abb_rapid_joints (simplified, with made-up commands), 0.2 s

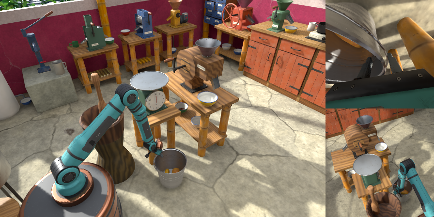R joints 25 51 120 -4 -17 -9, 714 -299 233, 39 -16 -91, 22 97 -8, 44. Camera -388 -944 1705, 70 38 -60, 44 -89 -4
MoveAbsJ [24.9,51.4,119.8,-3.9,-16.6,-9.1], v10, fine, tool0;
g_MoveTo 44.1;

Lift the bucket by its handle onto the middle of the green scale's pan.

MoveAbsJ [25.2,49.3,120.5,-4.0,-15.1,-8.8], v80, fine, tool0;
g_MoveTo 43.7;
